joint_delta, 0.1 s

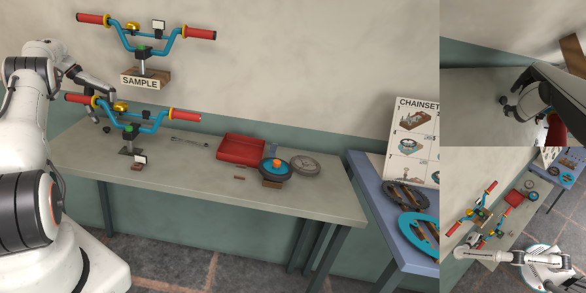R joints -55 68 32 -77 115 41, 574 500 862, -16 -30 -94, 88 -47 0, 25, tips 21 34 176, 21 99 178, 9 62 105, -14 57 94, -31 55 84. Torso joints 463. Base. Camera -29 -403 1377, 74 42 -52, 54 -83 10

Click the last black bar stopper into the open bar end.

R500504493497507494501t500500500i500500500m500500500l500500500 B500500500
